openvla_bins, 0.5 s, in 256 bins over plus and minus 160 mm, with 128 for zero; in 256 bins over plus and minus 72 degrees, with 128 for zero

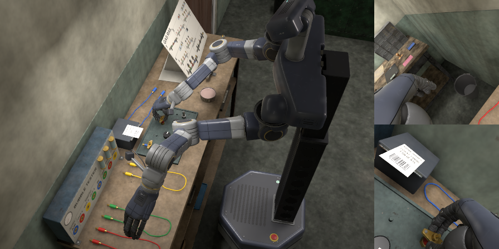R -122 -31 1806, 3 63 78, -95 -22 22, 12, tips 15 33 125, 24 60 125, 6 60 126, -10 40 64, -21 39 57. L -148 292 1171, 4 62 78, 59 -64 49, 96, tips 15 12 123, 21 -106 124, 4 -106 125, -13 -107 122, -28 -104 102. Base. Camera 1428, -3 -63 -78

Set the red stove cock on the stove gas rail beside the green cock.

146 77 117 128 128 128 0 127 128 129 128 128 128 128 128 128 128 128 125 127 128 127 128 128 128 128 128 128 255 128 128 128 128 128 128 128 128 128 128 128 128 128 128 128 128 128 128
